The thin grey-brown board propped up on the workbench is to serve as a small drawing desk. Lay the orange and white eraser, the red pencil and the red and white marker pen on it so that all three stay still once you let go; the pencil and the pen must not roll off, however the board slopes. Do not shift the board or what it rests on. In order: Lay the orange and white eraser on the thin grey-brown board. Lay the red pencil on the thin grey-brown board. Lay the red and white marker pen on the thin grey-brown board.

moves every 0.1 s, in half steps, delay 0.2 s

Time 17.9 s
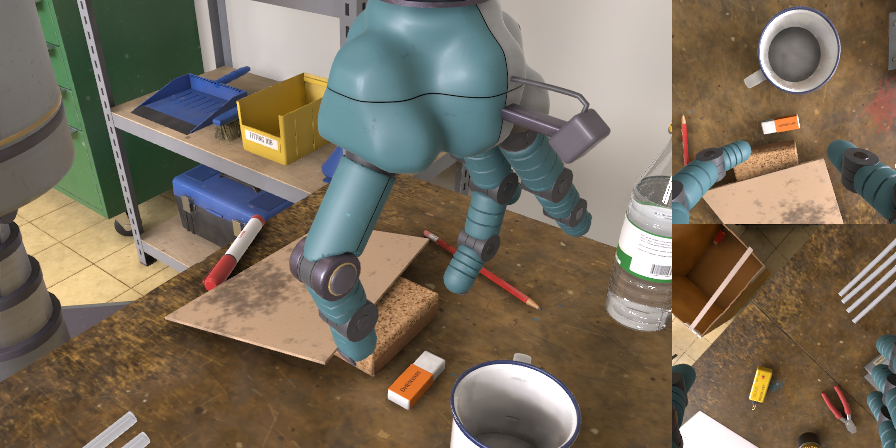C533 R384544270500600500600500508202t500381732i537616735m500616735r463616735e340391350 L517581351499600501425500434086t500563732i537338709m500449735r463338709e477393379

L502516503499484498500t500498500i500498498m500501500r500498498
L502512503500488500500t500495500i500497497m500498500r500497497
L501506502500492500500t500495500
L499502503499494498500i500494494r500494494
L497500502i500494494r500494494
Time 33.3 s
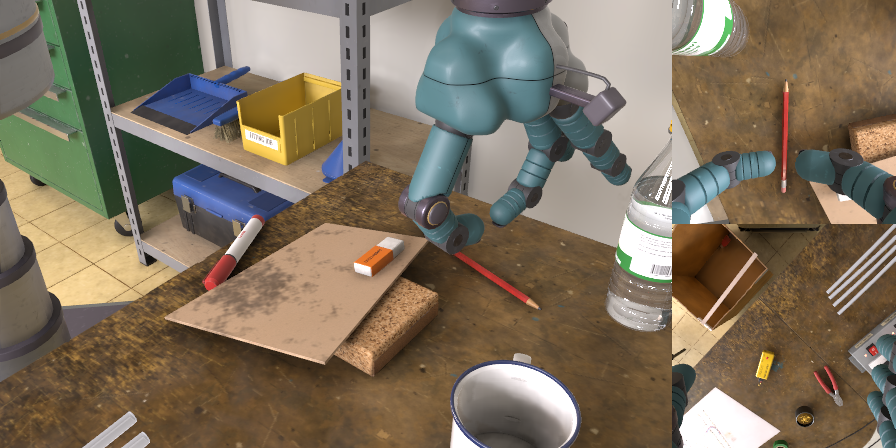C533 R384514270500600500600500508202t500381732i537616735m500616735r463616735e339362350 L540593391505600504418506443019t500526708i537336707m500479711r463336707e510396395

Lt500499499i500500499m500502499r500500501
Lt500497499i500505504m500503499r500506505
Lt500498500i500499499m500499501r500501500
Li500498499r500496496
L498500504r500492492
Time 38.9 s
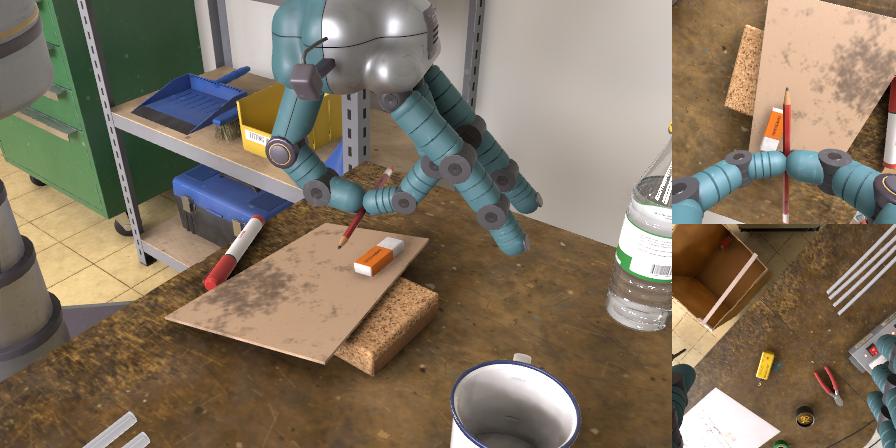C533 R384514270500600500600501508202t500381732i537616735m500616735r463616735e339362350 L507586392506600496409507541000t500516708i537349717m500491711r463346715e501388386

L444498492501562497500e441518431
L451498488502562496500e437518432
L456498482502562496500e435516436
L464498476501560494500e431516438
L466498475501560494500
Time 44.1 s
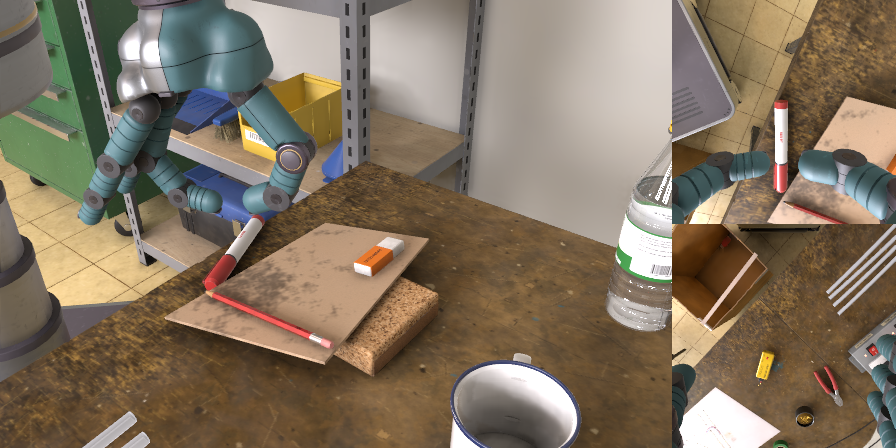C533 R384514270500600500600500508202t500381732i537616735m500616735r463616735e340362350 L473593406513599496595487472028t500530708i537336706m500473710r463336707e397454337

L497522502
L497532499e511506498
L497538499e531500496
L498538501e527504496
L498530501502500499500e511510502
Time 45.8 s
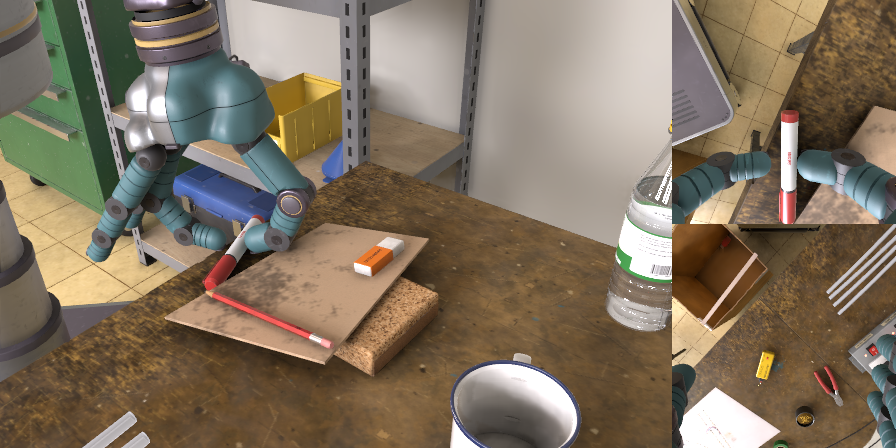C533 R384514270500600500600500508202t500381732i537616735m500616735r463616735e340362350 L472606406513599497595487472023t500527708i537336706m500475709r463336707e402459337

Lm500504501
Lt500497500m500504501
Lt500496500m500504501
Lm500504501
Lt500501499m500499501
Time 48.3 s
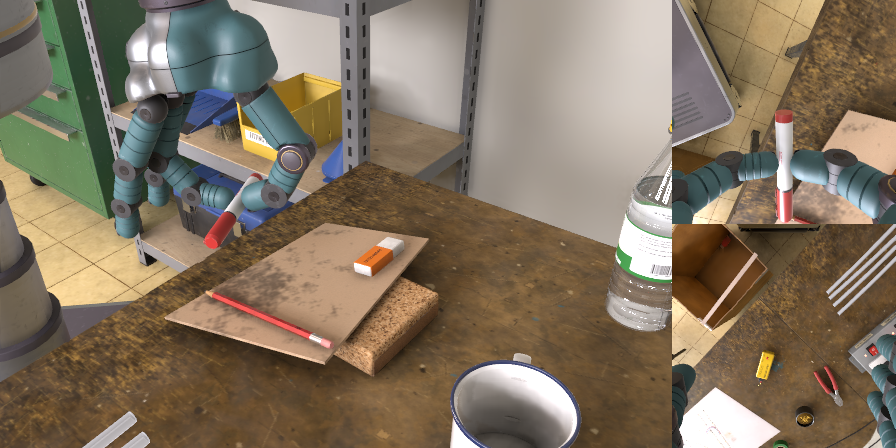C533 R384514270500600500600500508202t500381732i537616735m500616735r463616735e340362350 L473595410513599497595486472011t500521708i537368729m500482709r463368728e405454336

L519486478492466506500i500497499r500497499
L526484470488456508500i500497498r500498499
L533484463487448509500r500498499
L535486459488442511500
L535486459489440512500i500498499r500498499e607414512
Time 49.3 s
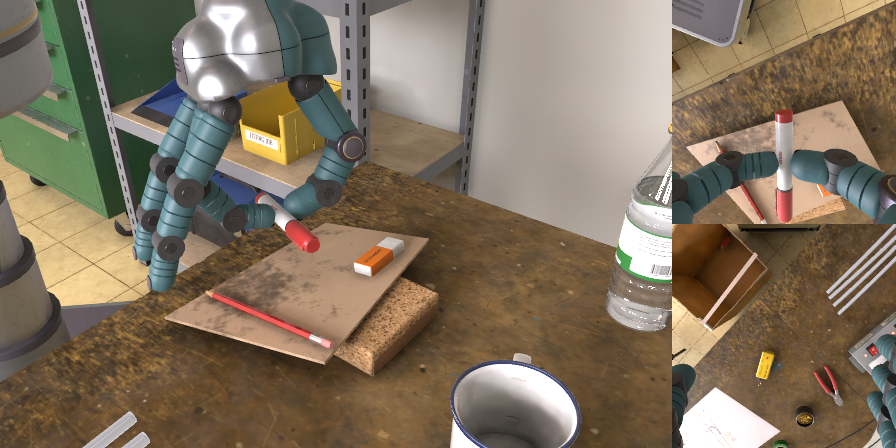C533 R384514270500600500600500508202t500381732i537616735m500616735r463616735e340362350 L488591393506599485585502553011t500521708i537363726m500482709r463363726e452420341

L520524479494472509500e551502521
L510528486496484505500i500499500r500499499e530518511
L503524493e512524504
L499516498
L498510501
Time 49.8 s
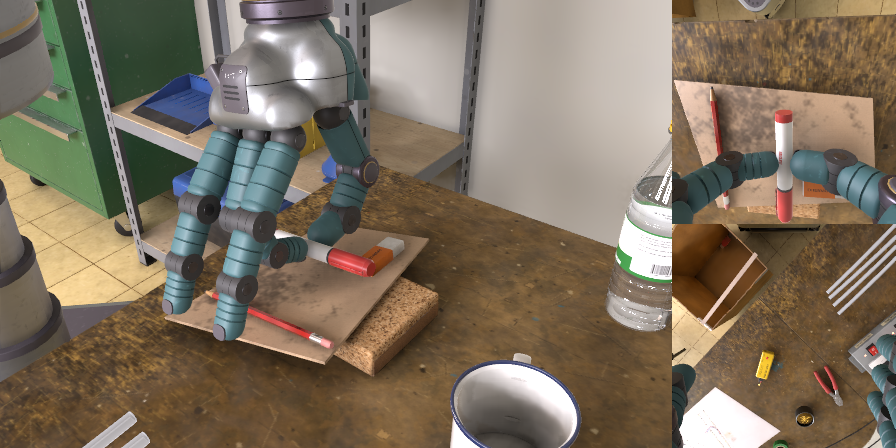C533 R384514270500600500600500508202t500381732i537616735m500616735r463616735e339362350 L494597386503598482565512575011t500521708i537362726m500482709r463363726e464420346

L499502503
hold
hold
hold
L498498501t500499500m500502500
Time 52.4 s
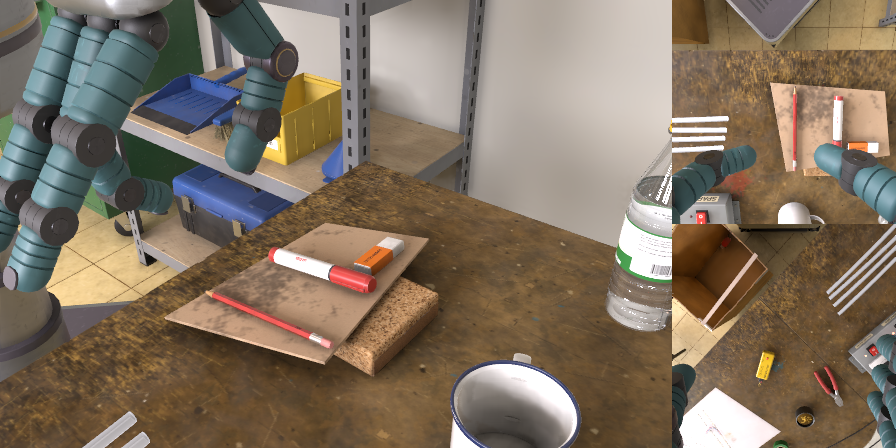C533 R384514270500600500600500508202t500381732i537616735m500616735r463616735e340361350 L473562369501600501566499575062t500547721i537345715m500457722r463336707e450366359

Li500494494
Li500496496
Lt500501500i500496496
L496498505i500494495
hold
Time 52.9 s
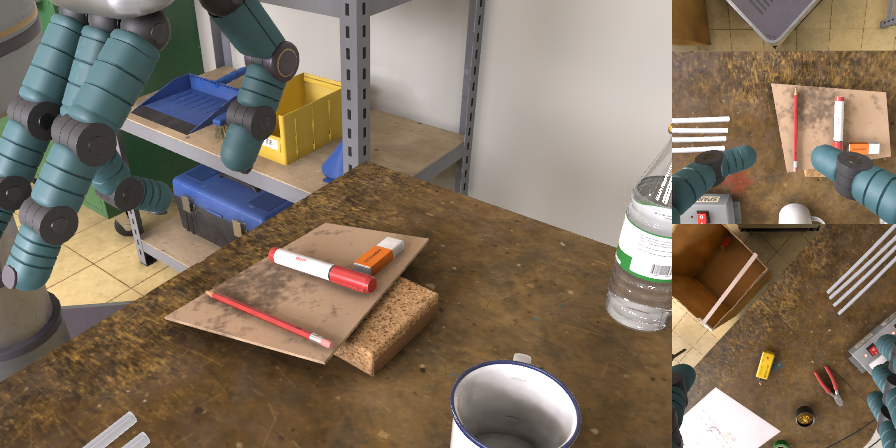C533 R384514270500600500600500508202t500381732i537616735m500616735r463616735e340361350 L473562369500600500565500576059t500544719i537339710m500457722r463336707e451366359

Li500497497
hold
hold
hold
hold
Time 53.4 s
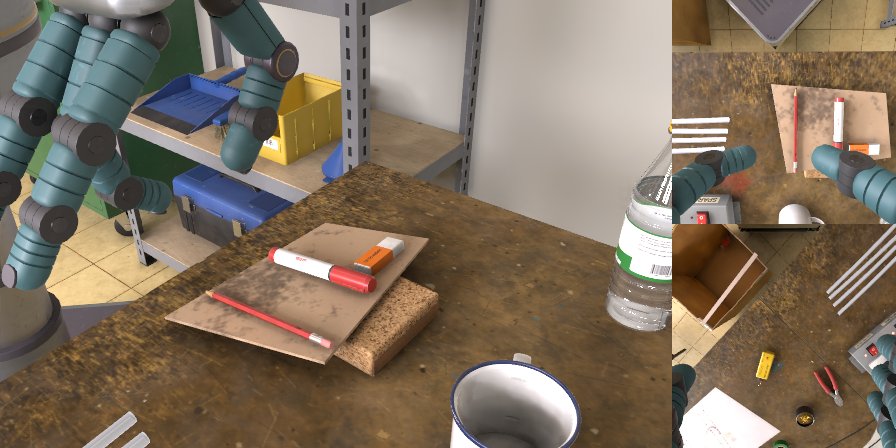C533 R384514270500600500600500508202t500381732i537616735m500616735r463616735e340361350 L473562369500600500565500576060t500545719i537336706m500457722r463336707e451366359

hold
hold
hold
hold
hold
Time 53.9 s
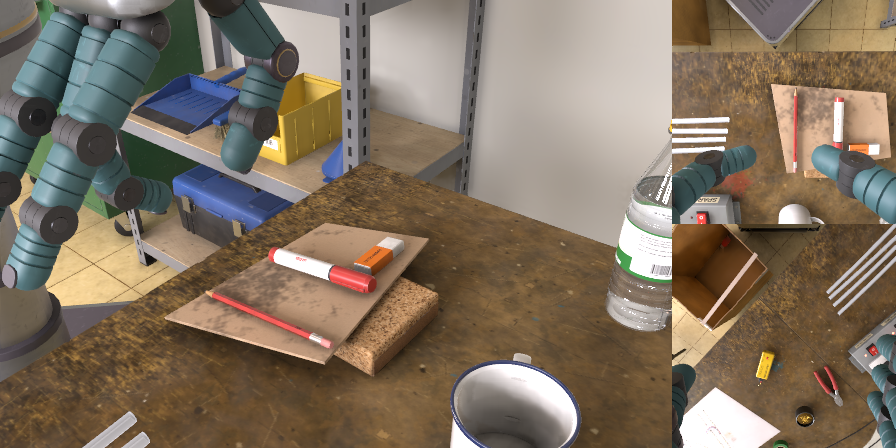C533 R384514270500600500600500508202t500381732i537616735m500616735r463616735e340361350 L473562369500600500565500576060t500545719i537336706m500457722r463336707e451366359

hold
hold
hold
hold
hold
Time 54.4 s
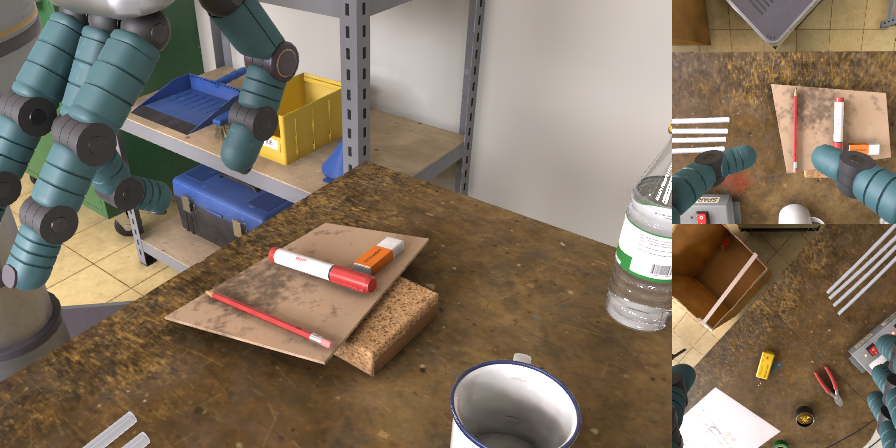C533 R384514270500600500600500508202t500381732i537616735m500616735r463616735e340361350 L473562369500600500565500576060t500545719i537336706m500457722r463336707e451366359

done
